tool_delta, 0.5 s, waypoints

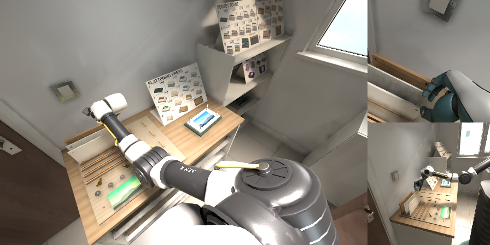R -393 547 488, -20 96 -17, -63 0 77, 16, tips 15 31 124, 24 63 125, 6 62 126, -10 40 66, -21 39 59. Base. Head -40 46. Camera 707, 0 73 69, 100 0 0

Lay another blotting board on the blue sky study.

R505500500500499500501t500500500i500499500m500500500l500500500 B497593503
